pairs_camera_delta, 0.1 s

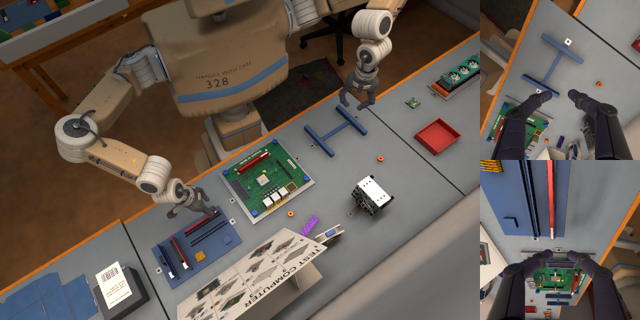R -101 142 1039, 37 26 89, -55 -72 43, 22, tips 0 -20 146, 0 19 147. L 376 -182 1053, 8 47 88, 92 30 -24, 24, tips 0 21 146, 0 -20 146. Base. Camera 1866, -8 -47 -88

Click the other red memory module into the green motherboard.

R: position x=-28 y=+36 z=-3 rotation rx=-0.3 ry=-0.3 rz=+0.1 grip=-1 thumb thumb_x=+0 thumb_y=+0 thumb_z=+0 index index_x=+0 index_y=+0 index_z=+0 | L: position x=+0 y=+0 z=+0 index index_x=+0 index_y=+1 index_z=+0 | base forward=+0 left=+0 turn_left=+0.0
